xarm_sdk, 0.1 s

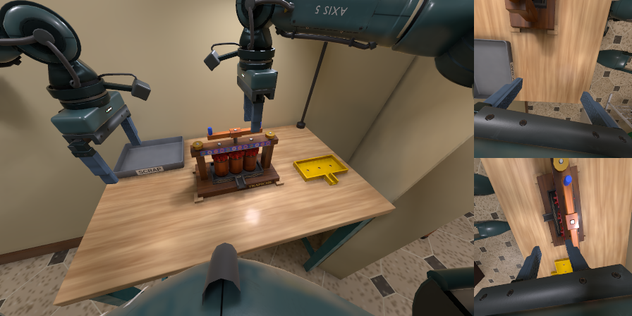R 464 -65 245, -1 0 -100, 98 18 -1, 46. L 384 221 214, 0 0 -100, -100 -1 0, 110. Base. Head -4 42. Camera 113 -5 440, 74 -5 -67, -7 -100 0
right.set_servo_cartesian([463.6, -64.9, 245.0, -179.3, 0.0, 100.6])
right.set_gripper_position(358)
left.set_servo_cartesian([384.3, 221.1, 213.9, -180.0, -0.3, -89.3])
left.set_gripper_position(850)
base.move(0.0, 0.0, 0.0)
head.move(-3.8, 41.8)

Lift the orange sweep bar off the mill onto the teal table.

right.set_servo_cartesian([492.5, -35.7, 236.0, -179.8, -0.1, 100.6])
left.set_servo_cartesian([384.6, 226.1, 203.9, -180.0, -0.3, -81.3])
base.move(0.0, -0.1, 0.0)
